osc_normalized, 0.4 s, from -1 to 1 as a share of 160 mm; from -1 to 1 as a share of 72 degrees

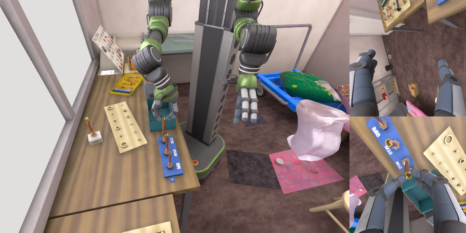R 458 122 161, 7 -5 -100, 46 -88 7, 11, tips 0 -11 145, 12 14 147, -12 19 147. L 380 389 258, 62 35 -71, -61 -35 -71, 126, tips 0 75 145, 12 -74 147, -12 -74 147. Base. Camera 817 478 601, -58 -49 -65, -65 76 1

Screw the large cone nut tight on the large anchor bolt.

[0.001, 0.000, 0.005, -0.001, 0.004, -0.013, 0.99, 0.000, 0.010, -0.008, 0.000, 0.000, 0.000, 0.000, 0.000, 0.000, -0.001, -0.002, 0.001, 0.000, 0.000, 0.000, -1.00, 0.000, 0.000, 0.000, 0.000, 0.000, 0.000, 0.000, 0.000, 0.000, 0.000, 0.000, 0.000]
